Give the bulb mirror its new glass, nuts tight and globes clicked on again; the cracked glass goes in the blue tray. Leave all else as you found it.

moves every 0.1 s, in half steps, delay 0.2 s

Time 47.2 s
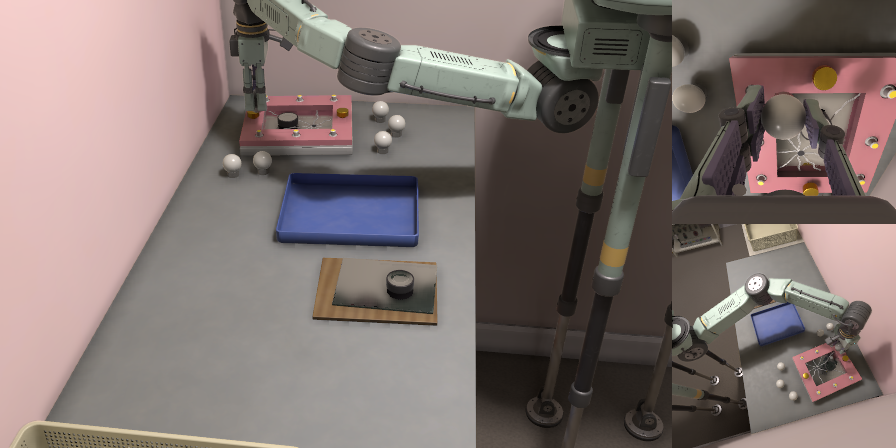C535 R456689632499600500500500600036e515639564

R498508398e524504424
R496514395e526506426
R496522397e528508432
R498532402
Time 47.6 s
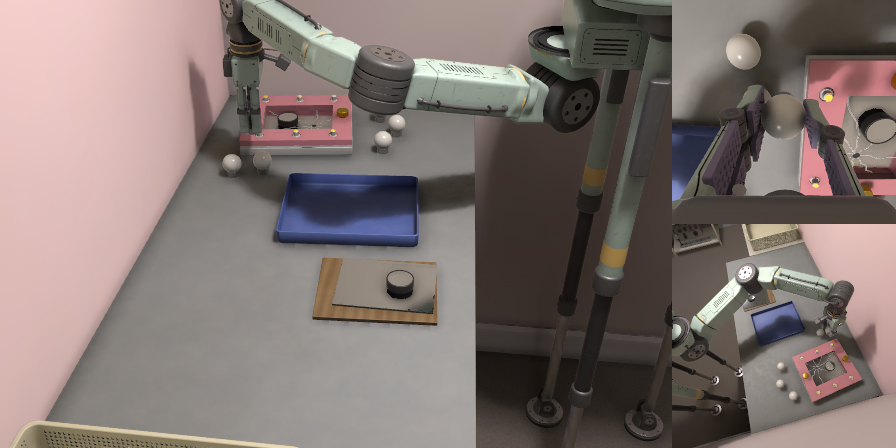C535 R455690612499600500500500600036e519640550

R498542406
R500554430
R500560454
R500554478e505522484
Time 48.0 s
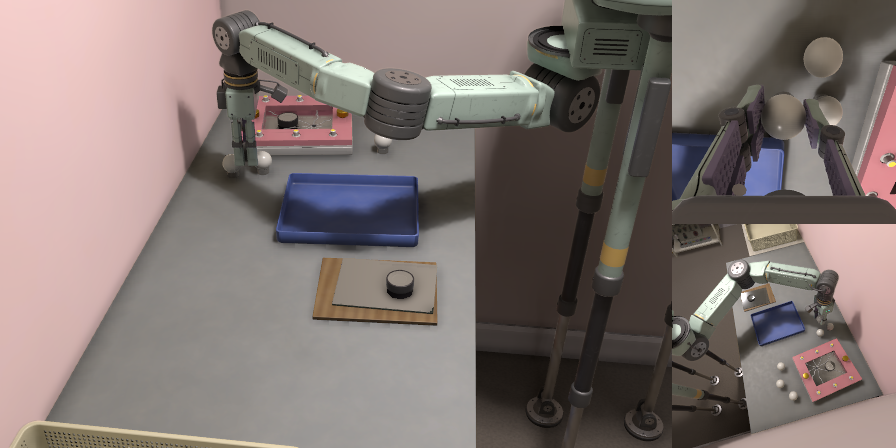C535 R455700590499600501500499600036e526645534

R499540492e502510494
R500524500e500508498
R500512500500500500516
R500504500
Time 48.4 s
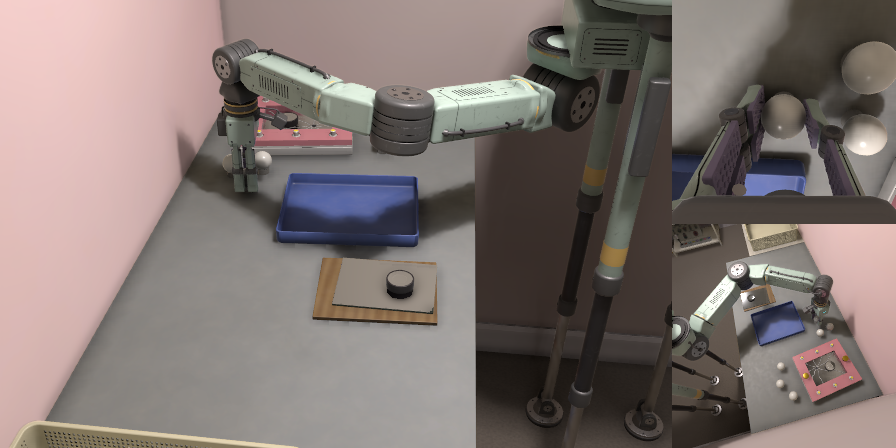C535 R455709587499600500500500600036e527649531

hold
hold
hold
hold
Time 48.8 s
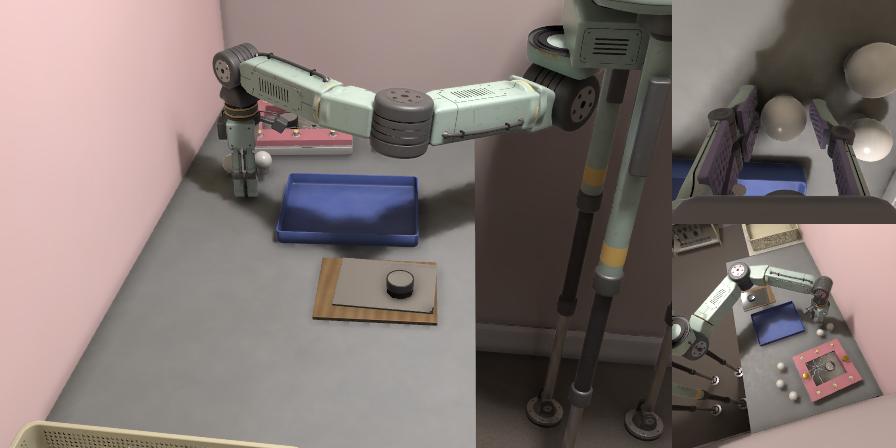C535 R455710587500600500500500600052e527650531

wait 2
R500480500
R500462502
R499448508500504500500
R499448516500514500500
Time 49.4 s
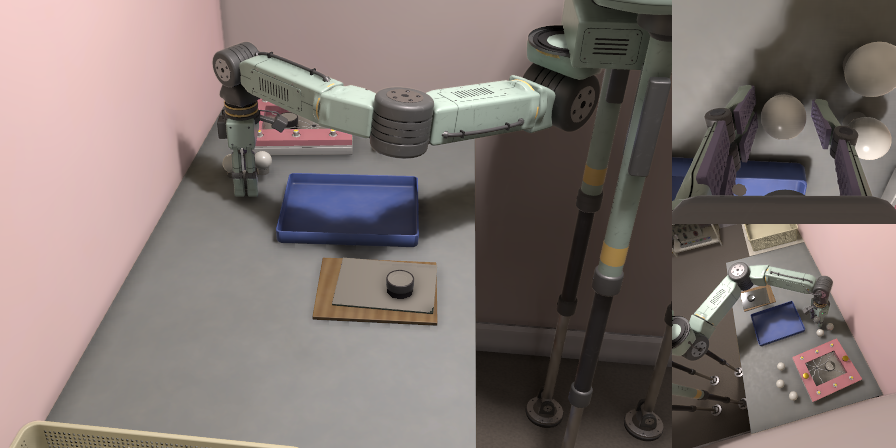C535 R455708587500600500500500600052e527649531

R497460534500540500500e490482523
R498474550500566500488e483488533
R497486558500582500500e479500536
R497490560500590500500e479502538
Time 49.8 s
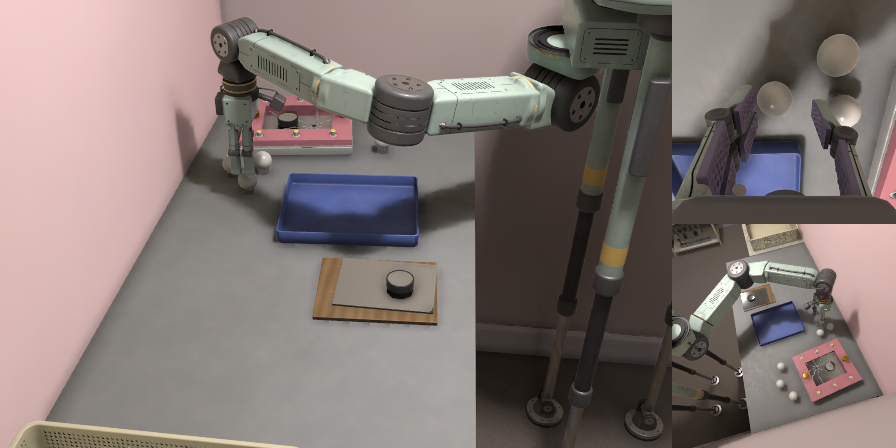C535 R455698591499600500515500599052e525645535

R497492560500592500500e479504540
R497492560500592500500e478502544
R497494558500590500500e481504543
R497496558500588502500e481508543
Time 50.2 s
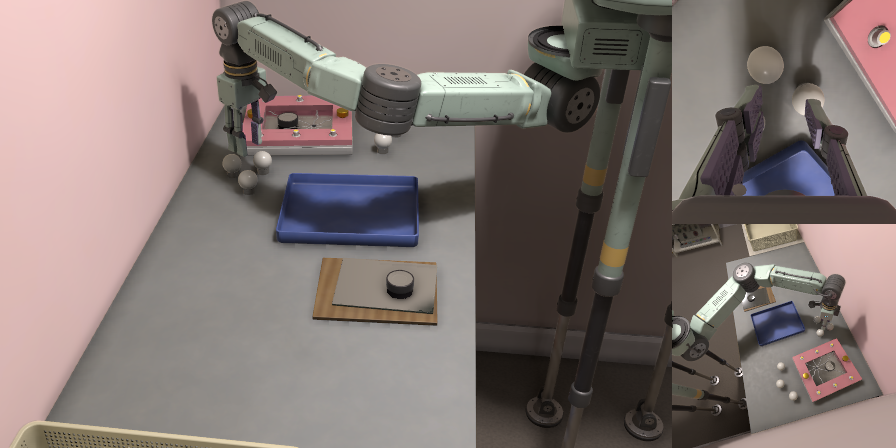C535 R454695605500600501577500563040e520645546

R497496560500590502500e482506545
R497496558500590500500e484502547
R497496558500590500500e486502547
R497496560500590500500e488502549
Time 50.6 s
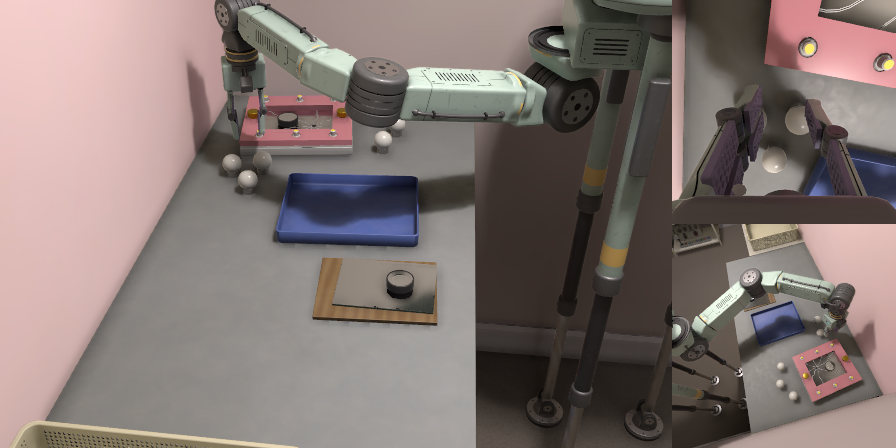C535 R453694618500600500600500501040e516646556

R497498560500590502500e488506549
R497498558500590502500e490504549
R497500558500592500500e492502554
R497502556500590500500e494500552
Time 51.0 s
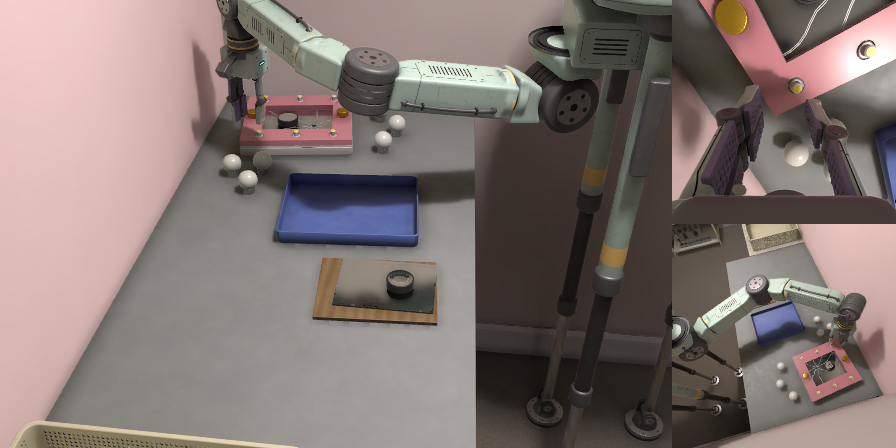C535 R453693629501600500584500445040e513646564

R498504552500590500500
R496504546500592502500
R497506540502592502500
R499506532500588500500e500502530
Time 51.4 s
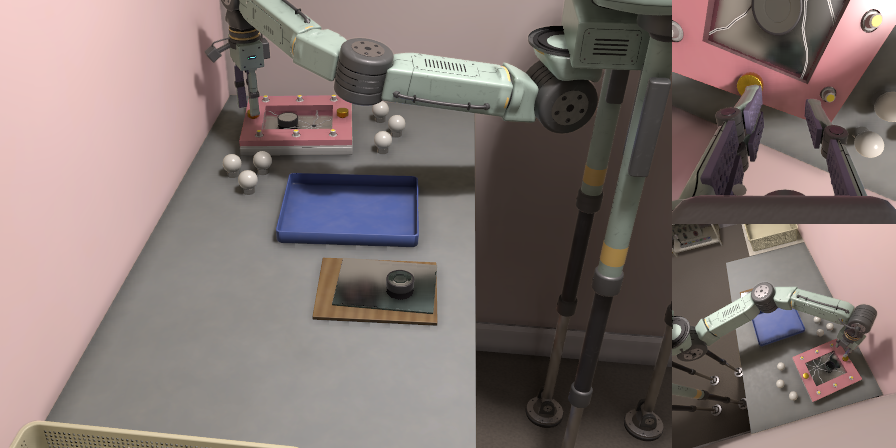C535 R452693643501600500522499402040e512648578

R498508522500574500500e500498522
R499508514500556500500
R500506506500530500500
R500502502
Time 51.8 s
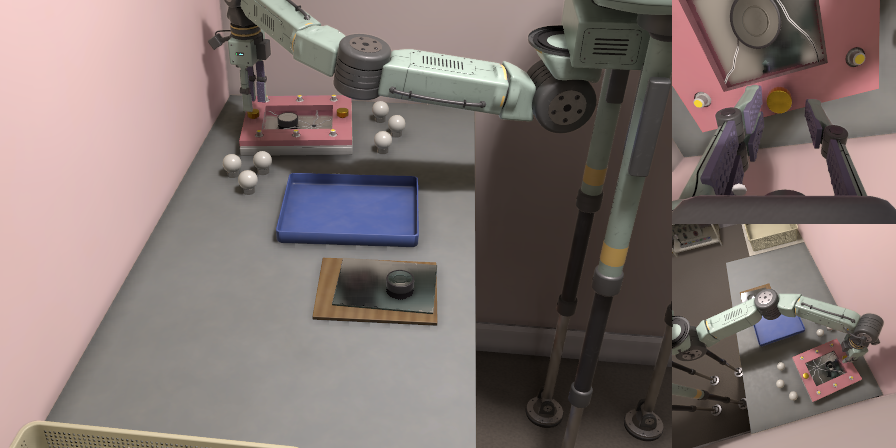C535 R452695649501600500463500407040e511649584

hold
hold
R500518500502518502500
R500534500502534502500
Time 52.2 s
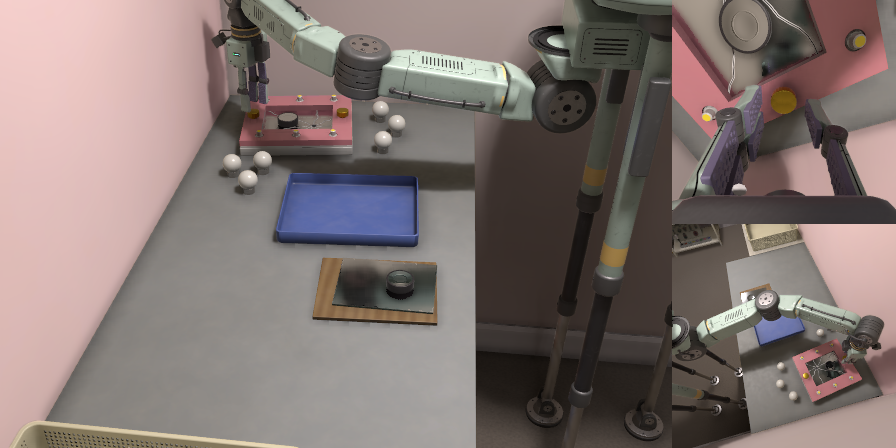C535 R452696649501600499455500411040e511649584

R500532500500526500500
R500520500500510500474
hold
hold
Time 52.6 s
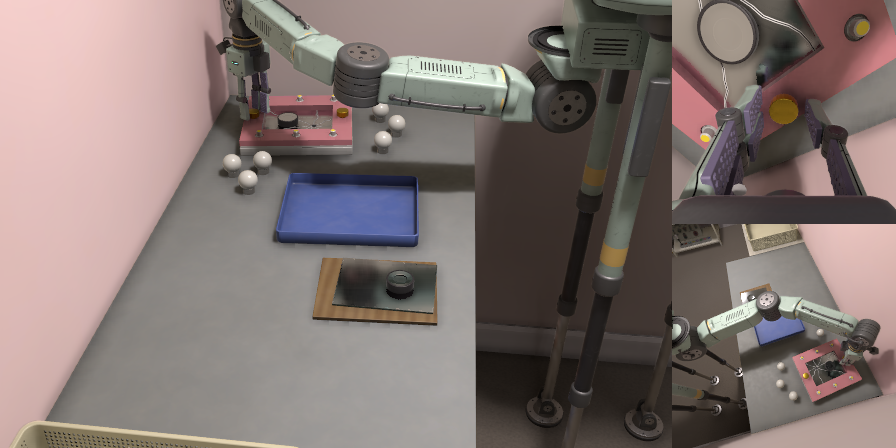C535 R452701650500600500440500420039e511652582

hold
R500500500
hold
hold
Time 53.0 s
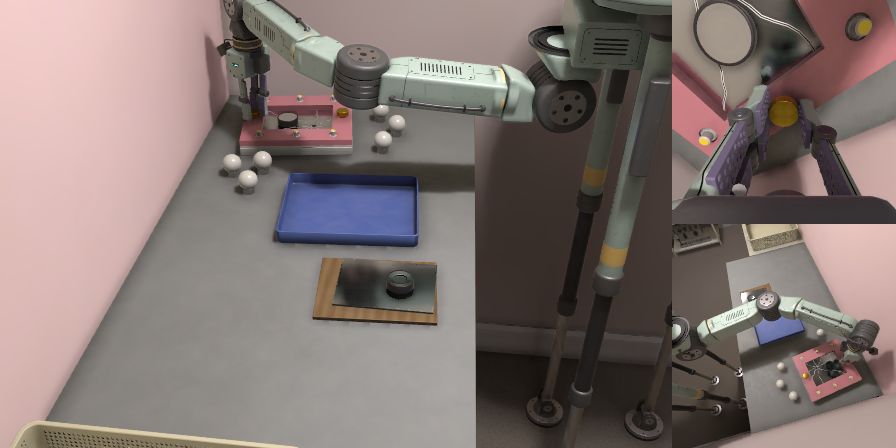C535 R452702649500600500440500420026e511652582

hold
hold
R500506500
R500512500500492500500
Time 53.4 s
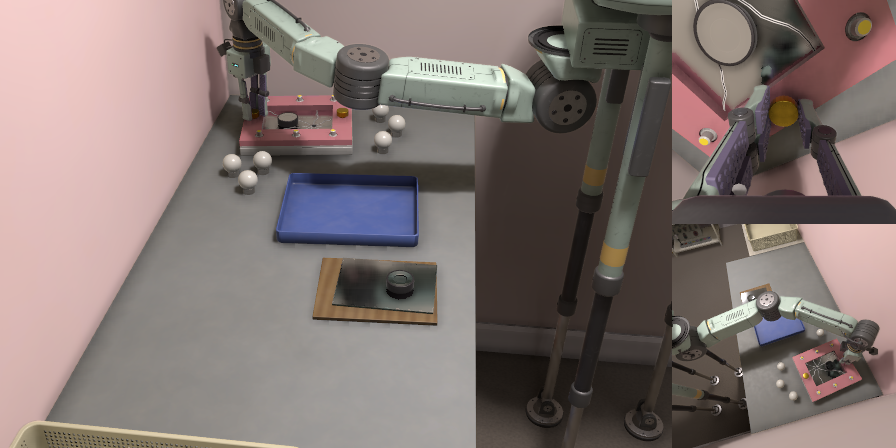C535 R452702649500600500440500420025e511652582

R500514500500454500500e500500498
R500514500500420498500
R500514500500438498500
hold
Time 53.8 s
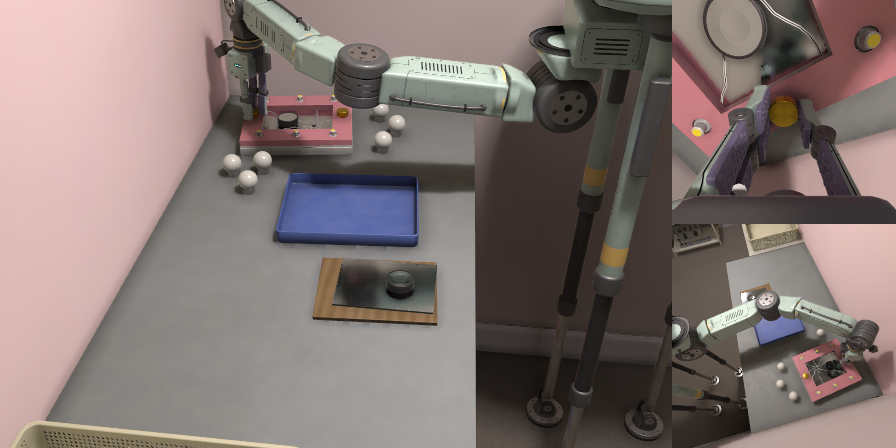C535 R452702649499600500467500405025e511652582

hold
hold
R500508500500454498500
R500502500500408498500e502496498
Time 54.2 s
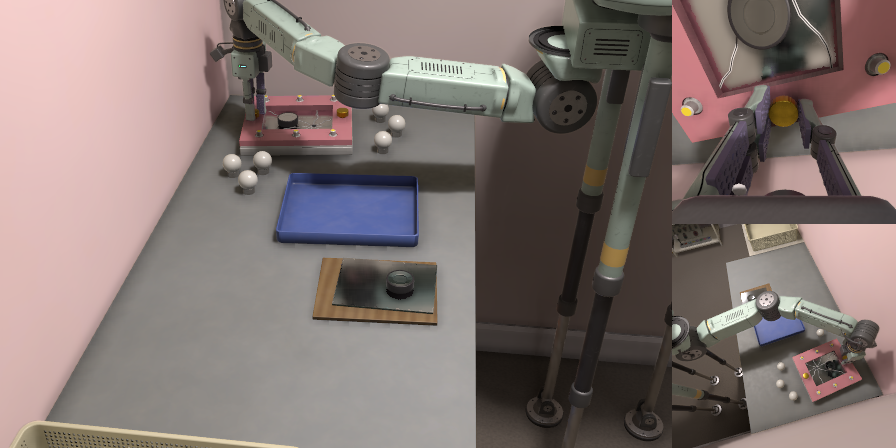C535 R452702649499600500477500403025e511652582

R500500500500390500500
R500500500500388500500
R500500500500390500500e500494502
R500500500500390500500
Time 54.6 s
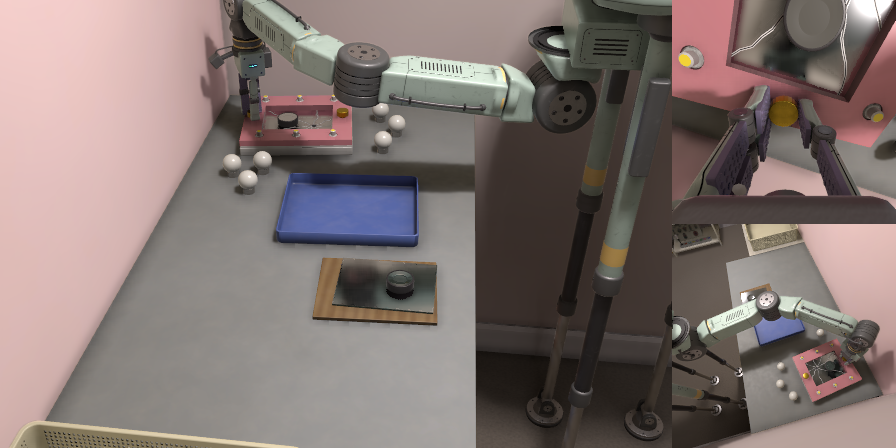C535 R452702649500600500549500413025e511652582

R500500500500390500500
R500500500500388500500e502494498
R500500500502390500500
R500500500500392500500
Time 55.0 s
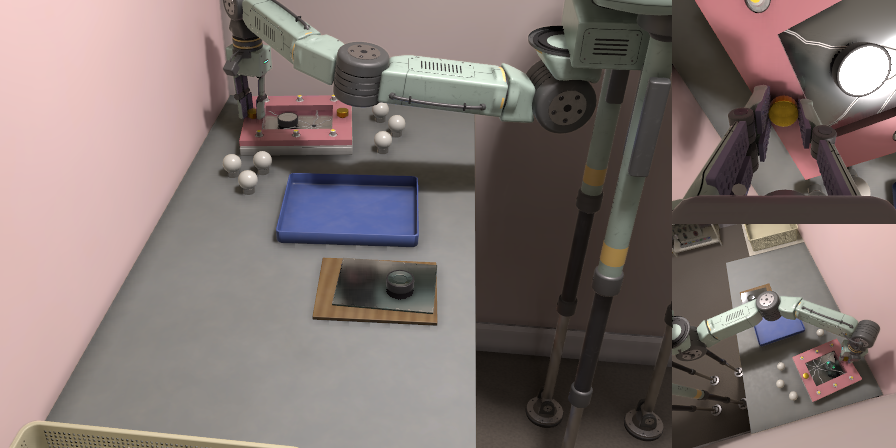C535 R452702649500600500597500477025e511651582

R500500500500388500500e500498500
R500500498500390500500
R500500498500390500500
R500500498500392500500e500492500
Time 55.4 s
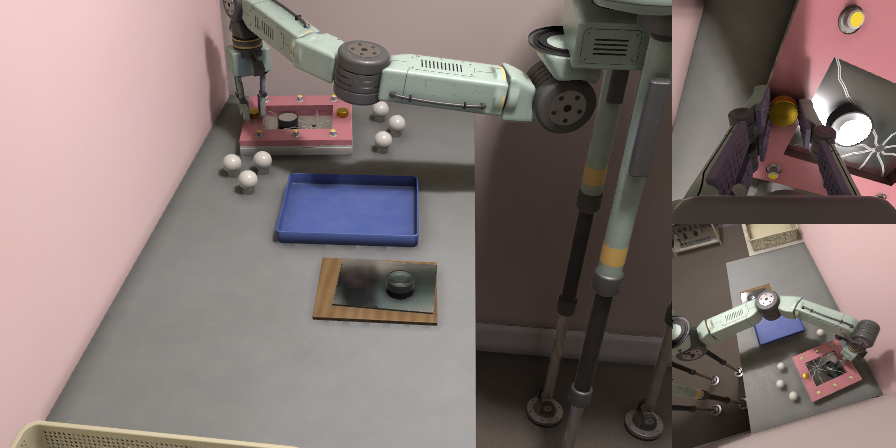C535 R452702650500600500583500556025e511651582

R500500498500388500500
R500500498500388500500
R500500498500390500500e500496498
R500500498500390500500
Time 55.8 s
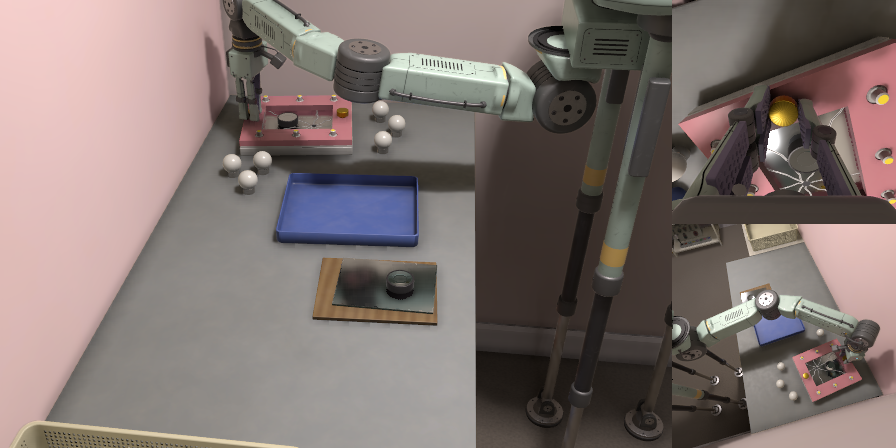C535 R452702650500600500517500599025e511650582

R500500498500390500500
R500500498500390500500e500494500
R500500498500390500500
R500500498500392500500e500494500
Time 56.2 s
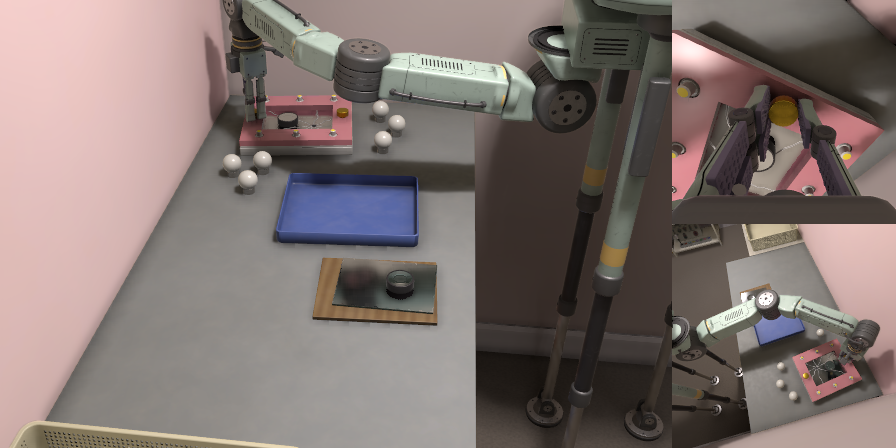C535 R452702649500600500438500579025e511649582

R500500498500390500500
R500500498500390500500e500494500
R500500498500390500500
R500500500500396500500e502490500
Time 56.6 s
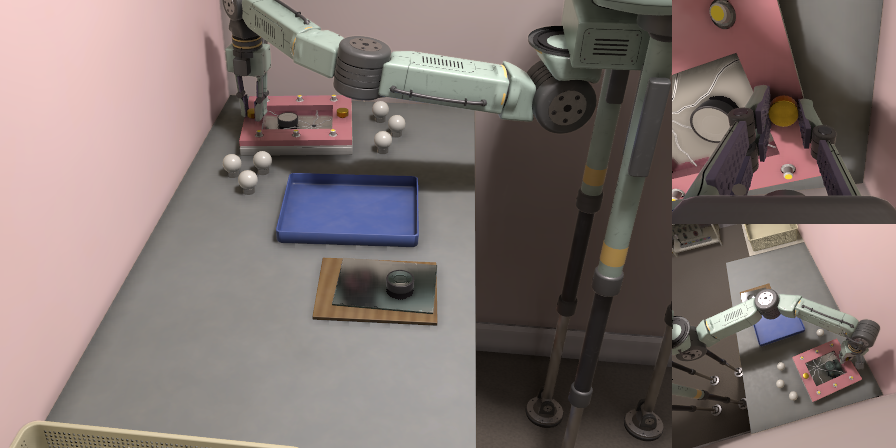C535 R452702649500600500400500510025e512648582

R500500500500436500500
hold
hold
hold
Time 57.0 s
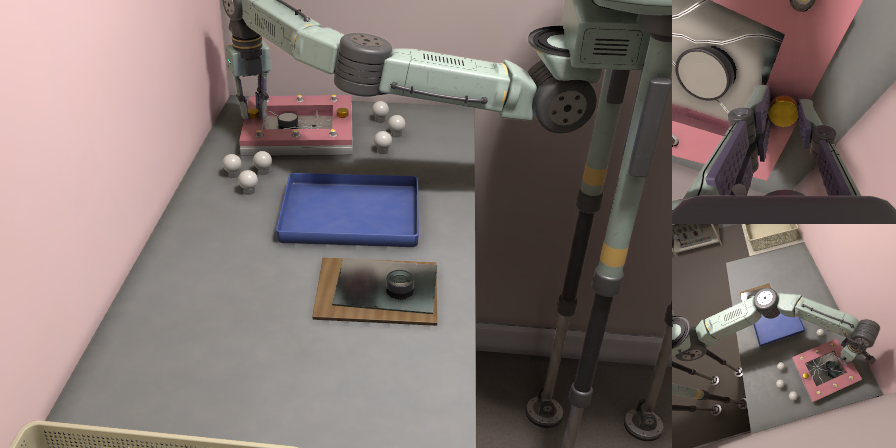C535 R452702649500600500408500461025e512647582

R500500500500500500510
R500500500500500500508
hold
hold
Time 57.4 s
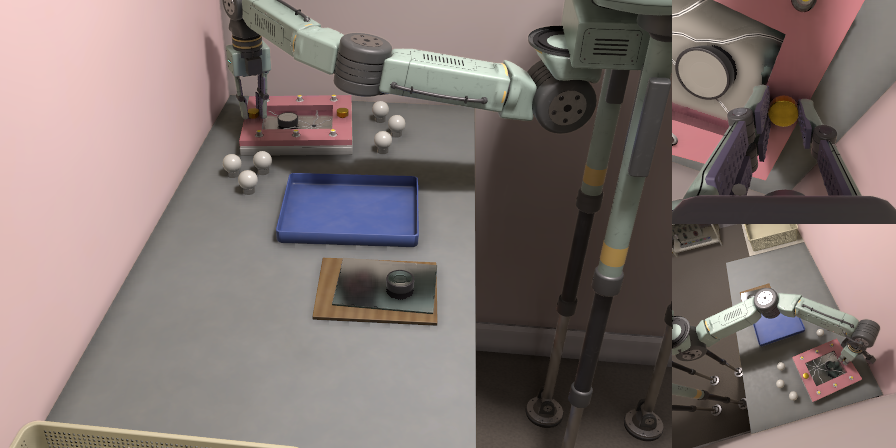C535 R452702649500600500408500461032e512647582

R500500500500524500500
R500500500500568500500
R500500500500600500500
R500500500500612500500e500502498
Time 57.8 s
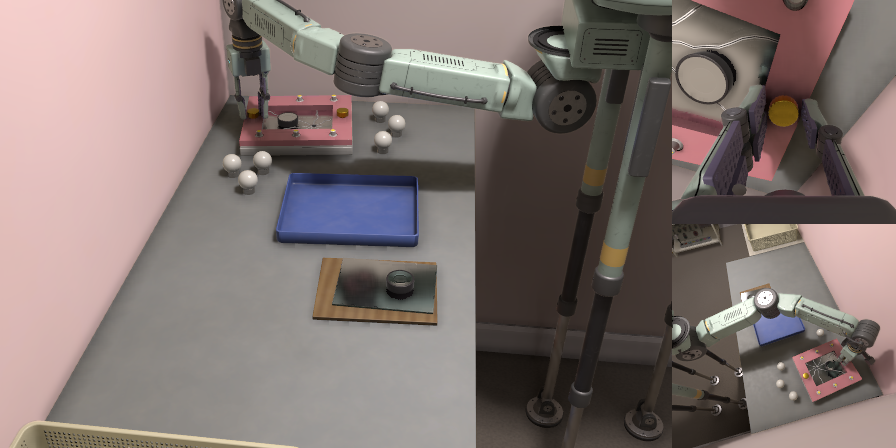C535 R452701649500600500402500483033e512648582

R500500500500612500500
R500498500500612500500
R500502500500610500500e500504500
R500500500500610500500
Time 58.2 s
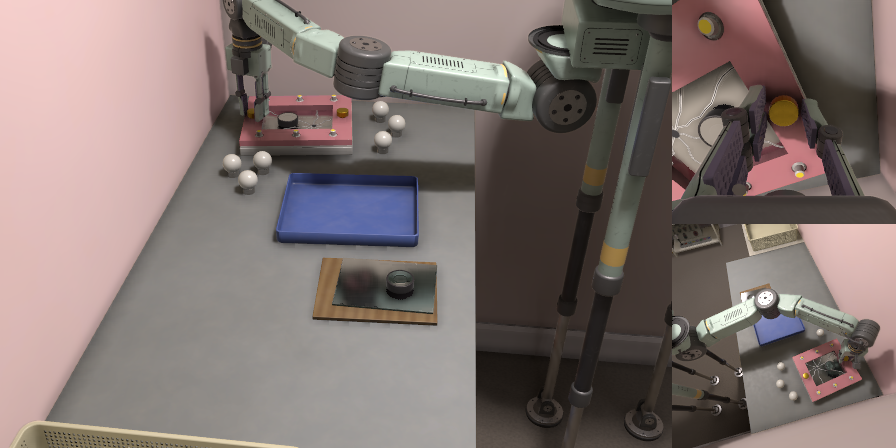C535 R452701649500600500421500561033e511649582

R500498500500610500500
R500500500500610500500e500504498
R500502500500612500500
R500500500500612500500e500502500
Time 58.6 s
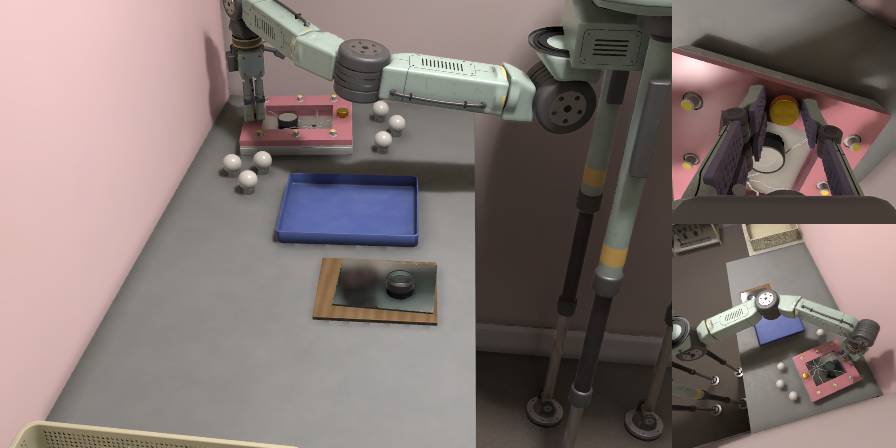C535 R452701649500600500492500600033e511650582

R500500500500610500500
R500500500500610500500e500500502
R500500500500610500500
R500500500500610500500e500498502
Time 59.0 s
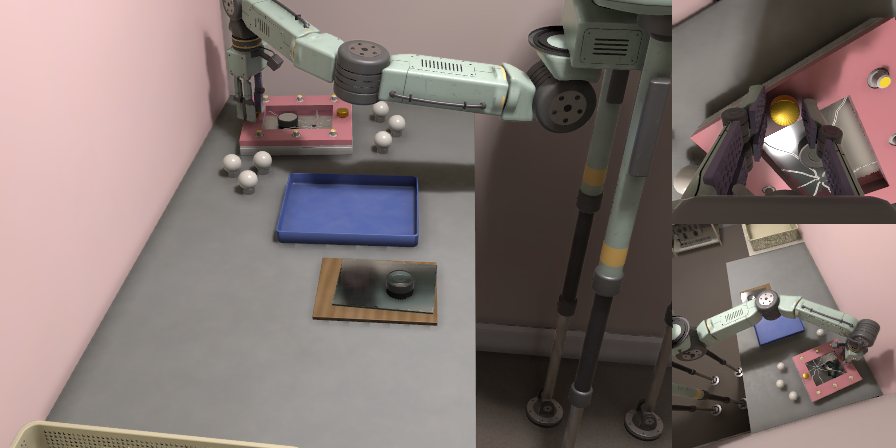C535 R452701649500600500568499573033e511650582

R500500500500610500500
R500500500500610502500
R500502500500612500500e500502500
R500500500498612500500
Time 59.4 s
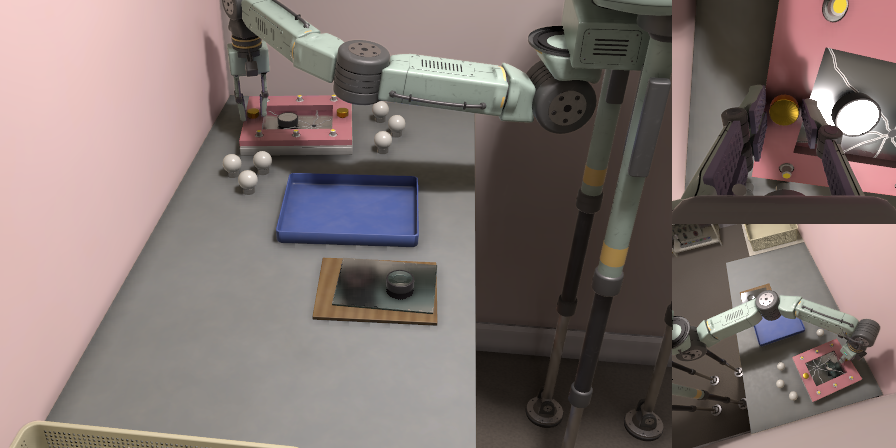C535 R452701649500600500600500499033e511651582

R500498500500610500500
R500500500500612500500e500502500
R500500500500610500500
R500500500500610500500e500500500
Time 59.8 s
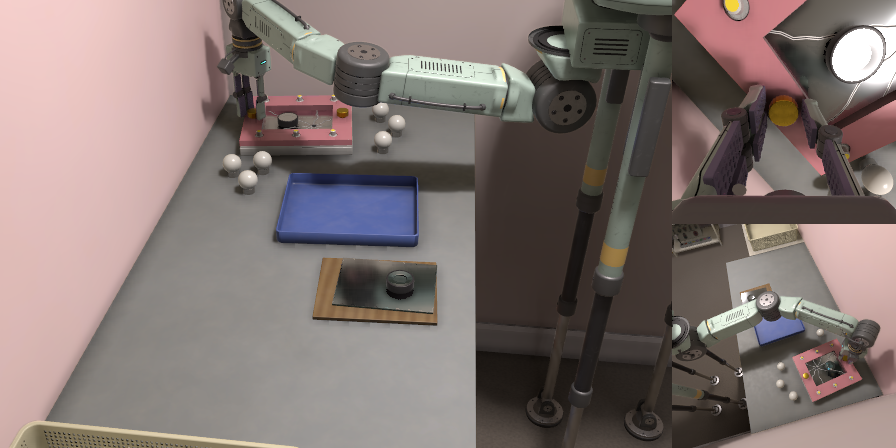C535 R452701649501600500574499432033e511652582

R500500500500612500500
R500500500500610500500e502498496
R500500500500612500500
R500500500500612500500
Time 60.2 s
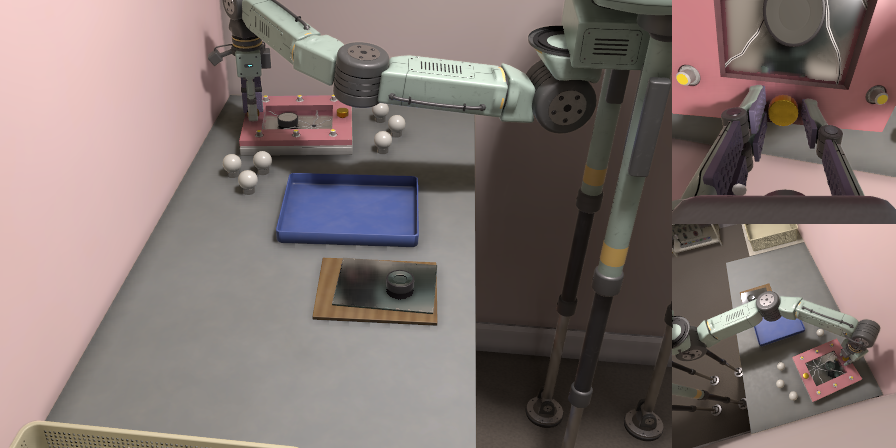C535 R452701649500600500490500400033e511652582

R500500500500584500500
R500500500500540500500
hold
hold
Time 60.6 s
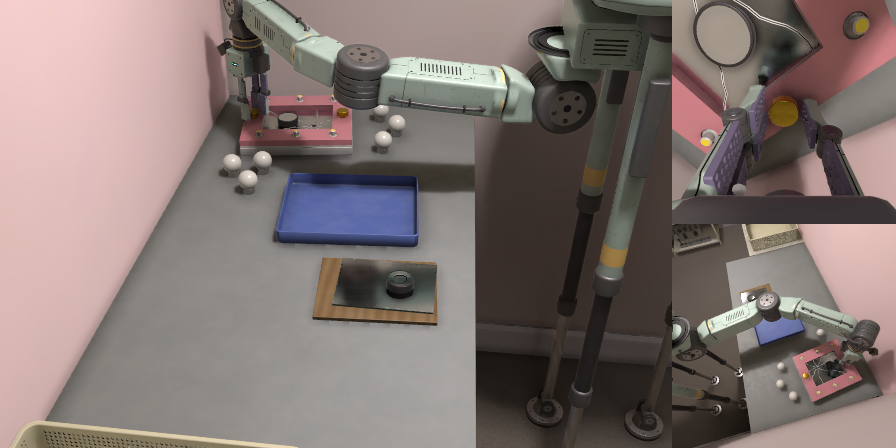C535 R452701649500600500436500424033e511653582

R500500500500500500481
hold
hold
hold
hold
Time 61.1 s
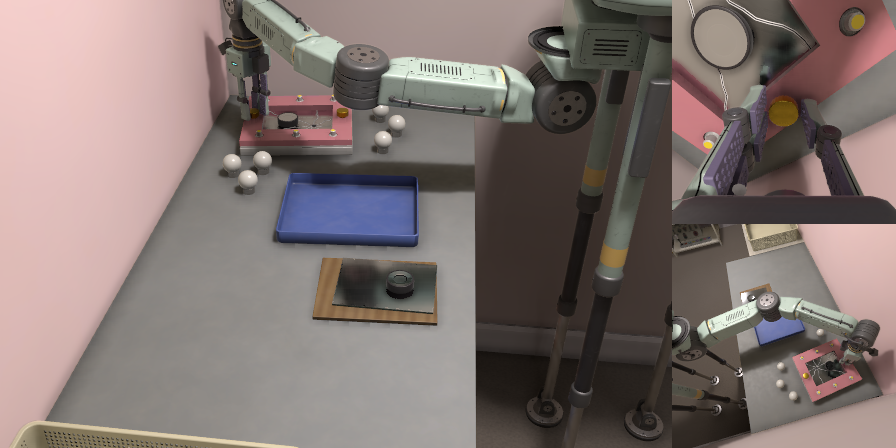C535 R452701649500600500435500424026e511653582

hold
hold
hold
R500500500500476500500e502492496
